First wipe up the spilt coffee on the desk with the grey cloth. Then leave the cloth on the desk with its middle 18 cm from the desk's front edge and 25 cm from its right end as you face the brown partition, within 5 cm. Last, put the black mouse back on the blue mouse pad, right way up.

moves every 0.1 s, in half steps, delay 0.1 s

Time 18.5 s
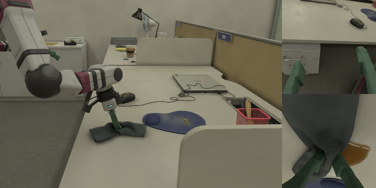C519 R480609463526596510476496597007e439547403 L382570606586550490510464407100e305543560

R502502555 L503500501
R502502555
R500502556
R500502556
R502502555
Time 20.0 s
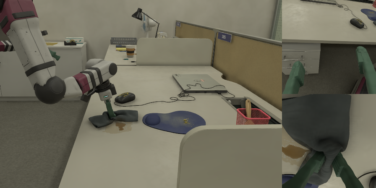C519 R471609488523596515473492596007e433561426 L382570606586550490510464407100e305543560

R505512439
R509512437496504498500 L502498499
R512514437 L503498498
R511514436
R511514436
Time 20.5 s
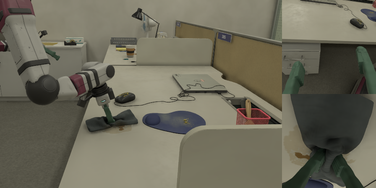C519 R472609475527596512476494597007e433557414 L381570606586550490510464407100e305543560

R511514436
R511516436
R511516436
R510514434
R511516436
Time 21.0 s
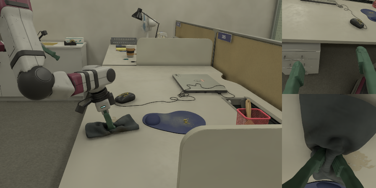C519 R474609461527596512476494597007e435548401 L381570606586550490510464407100e305543560

R510516443
R507516449
R506516464
hold
hold
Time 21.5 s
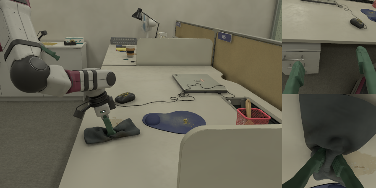C519 R475609451527596512476494597007e435541393 L381570606586550490510464407100e305543560

hold
R508500479496502500500
R514484469494502501500
R525468455493504500500
R532458437492506498500
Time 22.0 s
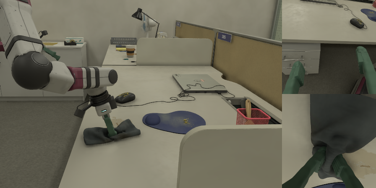C519 R477607447526596509477497597007e437538391 L382570606586550490510464407100e305543560

R537466422492506498500 L498502501
R541482415491504496500 L498502501
R541498420492504495500
R539510428493504497500
R529522443 L500500500
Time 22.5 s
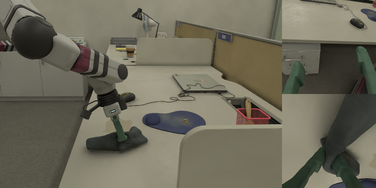C519 R487602426529596501482504598007e444518383 L382570606586550490510464407100e305543560

R519528458
R511530472499502498500 L500500500
R508528482
R504516491
R502508496
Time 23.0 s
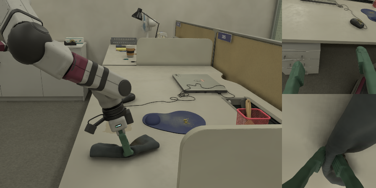C519 R492608417529596500483505598007e441521383 L382570606586550490510464407100e305543560

hold
hold
R503502498500500500500
L502500499
R502506499
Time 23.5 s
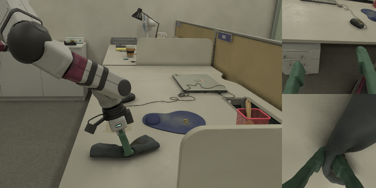C519 R492608417530596500483505598007e441521382 L382570606586550490510464407100e305543560

hold
hold
R502502499500500500500
hold
hold
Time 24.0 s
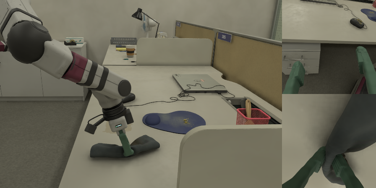C519 R492608417530595501482505598007e441521382 L382570606586550490510464407100e305543560

hold
R500500500500500500500
hold
R502502499
hold
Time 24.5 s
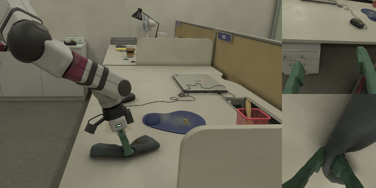C519 R492608417530596501482504598007e441520382 L382570606586550490510464407100e305543560

hold
R500502500500500500523
hold
hold
hold
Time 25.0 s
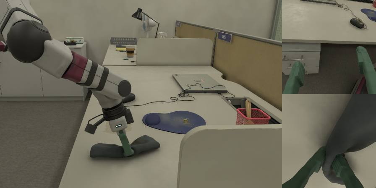C519 R492608417529596502482504598007e441520382 L382570606586550490510464407100e305543560

hold
hold
hold
hold
R501500502500500500511
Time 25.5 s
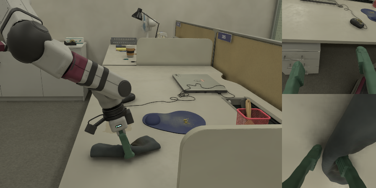C519 R492608417529596501482504598030e441520382 L382570606586550490510464407100e305543560

R500496500497500499500
R500488500496500500536
R499468503
R500444507500502500540
R500434507500500500540 L500500500
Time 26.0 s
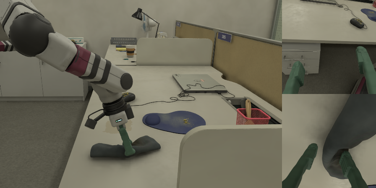C519 R492603418530596500483506598050e443517382 L382570606586550490510464407100e305543560

R500434507500500500540
R500446507498502501536
R499462505495504503500
R499480503
hold
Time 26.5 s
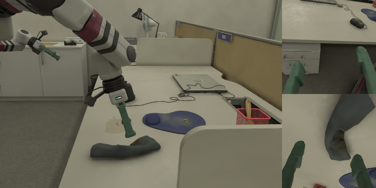C519 R492588419529596497484508598095e452496384 L382570606586550490510464407100e305543560

R499500498
hold
hold
R499500503
R501502509503502498500
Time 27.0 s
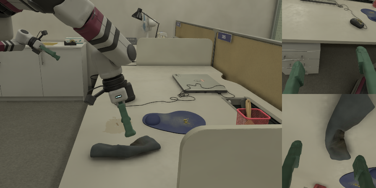C519 R492588419529596497484508598100e452495384 L382570606586550490510464407100e305543560

R501504518511506498500
R500506528518508499500
R501508541524510497500
R504508554531514498500
R507506566538516498500
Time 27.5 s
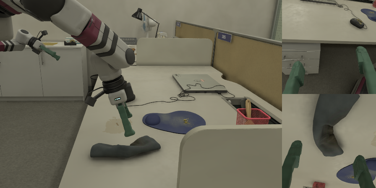C519 R492589427530595509492493599100e451499383 L382570606586550490510464407100e305543560

R510502576546520496500
R514496582553524494500
R516488590558526496500
R522478596564530494500
R528468598569534494500
